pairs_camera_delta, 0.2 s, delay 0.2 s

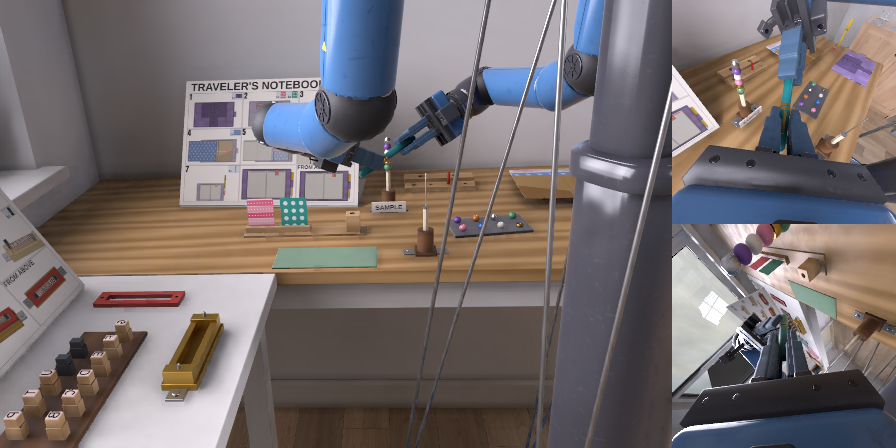R 134 -156 1191, -79 57 -24, 57 82 5, 13. L 71 -123 1168, 80 21 56, 49 33 -81, 14. Base. Camera 495, -5 -92 -39

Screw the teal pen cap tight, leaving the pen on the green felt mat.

R: position x=-1 y=-1 z=+1 rotation rx=-39.8 ry=+29.0 rz=-12.7 grip=-13 | L: position x=+0 y=-1 z=+0 rotation rx=+0.1 ry=+0.0 rz=+0.0 grip=-14 | base forward=+0 left=+0 turn_left=+0.0
